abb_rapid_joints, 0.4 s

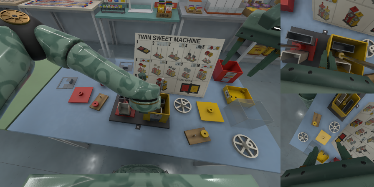R joints 134 62 -99 115 -112 127 -125, 420 -293 302, -1 1 -100, 72 69 0, 60. L joints 110 6 -113 119 -143 89 86, 416 -23 85, 41 -6 -91, -14 -99 0, 4. Torso joints 253. Base. Head 0 54. Camera 176 0 498, 59 0 -81, 0 -100 0
T_ROB_R: MoveAbsJ [134.3,62.4,-98.9,115.1,-111.9,127.4,-125.1], vmax, fine, tool0;
T_ROB_R: g_MoveTo 60.1;
T_ROB_L: MoveAbsJ [110.5,5.5,-112.6,118.9,-143.2,88.6,86.3], vmax, fine, tool0;
T_ROB_L: g_MoveTo 3.7;
Set_torso [253.4];
Set_base [0.0,0.0,0.0];
Set_head [0.1,53.9];

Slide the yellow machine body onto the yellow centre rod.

T_ROB_R: MoveAbsJ [133.8,62.9,-99.2,114.3,-112.3,127.4,-124.0], vmax, fine, tool0;
T_ROB_R: g_MoveTo 57.1;
T_ROB_L: MoveAbsJ [111.2,5.8,-111.8,119.0,-142.2,89.0,85.6], vmax, fine, tool0;
T_ROB_L: g_MoveTo 18.7;
